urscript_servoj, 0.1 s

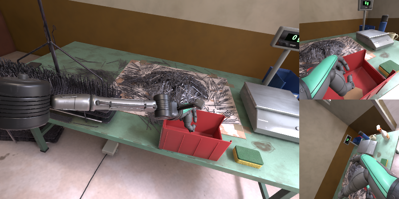R joints 22 62 47 144 68 -89 133, 401 -315 584, 81 59 -6, 55 -78 -31, 96, tips 15 -12 123, 21 106 124, 4 106 125, -13 107 122, -28 104 102. L joints 71 -7 -86 52 30 -32 87, 595 -244 98, 4 -57 -82, -99 9 -11, 7, tips 17 -32 106, 18 -63 108, 7 -44 74, -10 -40 66, -21 -39 59. Torso joints 227. Camera 120 -131 537, 79 13 -60, 24 -96 11
servoj([0.3824, 1.0845, 0.8169, 2.5097, 1.1862, -1.5594, 2.3294]) # right
rq_move(0) # right
set_thumb([0.015, -0.012, 0.123]) # right
set_index([0.021, 0.106, 0.124]) # right
set_middle([0.004, 0.106, 0.125]) # right
set_ring([-0.013, 0.107, 0.122]) # right
set_little([-0.028, 0.104, 0.102]) # right
servoj([1.2415, -0.1246, -1.5013, 0.9097, 0.5293, -0.5595, 1.5148]) # left
rq_move(238) # left
set_thumb([0.017, -0.032, 0.106]) # left
set_index([0.018, -0.063, 0.108]) # left
set_middle([0.007, -0.044, 0.074]) # left
set_ring([-0.010, -0.040, 0.066]) # left
set_little([-0.021, -0.039, 0.059]) # left
set_torso([0.227])

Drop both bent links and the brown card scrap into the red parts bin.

servoj([0.3817, 1.0842, 0.8162, 2.5111, 1.1852, -1.5594, 2.3303]) # right
servoj([1.2854, -0.0364, -1.4758, 1.0667, 0.5620, -0.6450, 1.5123]) # left
rq_move(197) # left
set_thumb([0.016, -0.020, 0.107]) # left
set_index([0.016, -0.074, 0.108]) # left
set_ring([-0.010, -0.041, 0.066]) # left
set_little([-0.021, -0.039, 0.060]) # left
